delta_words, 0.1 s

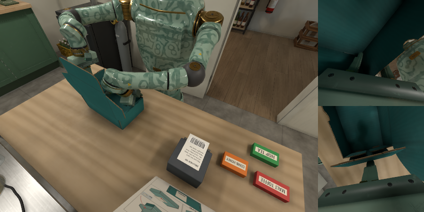R -319 437 558, 3 99 -15, -58 -10 -81, 0. L -88 512 497, 33 87 38, 11 -43 90, 47. Base. Camera 550, 2 74 67, 100 -2 0

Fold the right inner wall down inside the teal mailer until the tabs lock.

R right 14 up 6 near 19 tipleft 5 open 1 L right 4 down 11 away 3 tipaway 3 tipright 1 close 2 B500500500
